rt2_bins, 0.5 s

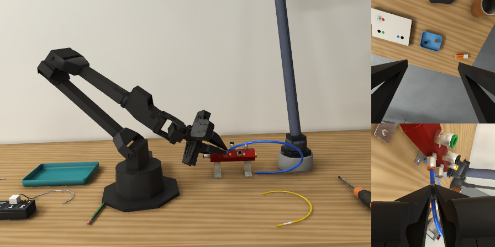R 55 -233 99, -13 85 -51, -46 40 79, 5. L 300 467 321, 2 -5 -100, -2 100 -5, 66. Camera 981 -438 437, -96 11 -26, 13 99 -6

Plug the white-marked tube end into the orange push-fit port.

0 128 128 127 128 129 128 255 128 128 128 128 128 128 0
